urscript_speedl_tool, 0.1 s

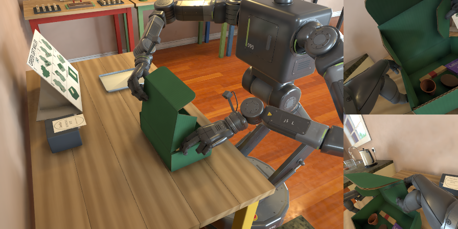R -82 495 796, 48 61 -63, -69 -18 -70, 14, tips 14 38 122, 23 68 125, 6 65 124, -10 41 62, -22 40 56. L 75 605 639, -41 91 8, 83 33 46, 73, tips 14 -5 124, 24 -97 124, 6 -90 125, -10 -41 64, -22 -39 59. Base. Camera 1463, 0 59 81, 100 1 0

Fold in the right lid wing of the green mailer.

speedl(in_tool([-0.019, -0.022, -0.022, 0.00, 0.00, 0.00]), a=5) # right
rq_move(203) # right
set_thumb([0.003, -0.076, 0.007]) # right
set_index([0.000, 0.047, 0.001]) # right
set_middle([0.000, 0.047, 0.002]) # right
set_ring([0.000, 0.000, 0.000]) # right
set_little([-0.001, 0.000, 0.011]) # right
speedl(in_tool([0.000, 0.000, 0.000, 0.00, 0.00, 0.00]), a=5) # left
rq_move(66) # left
set_thumb([0.000, 0.000, 0.000]) # left
set_index([0.000, 0.000, 0.000]) # left
set_middle([0.000, 0.000, 0.000]) # left
set_ring([0.000, 0.000, 0.000]) # left
set_little([0.000, 0.000, 0.000]) # left
set_base([0.000, 0.000, 0.00])
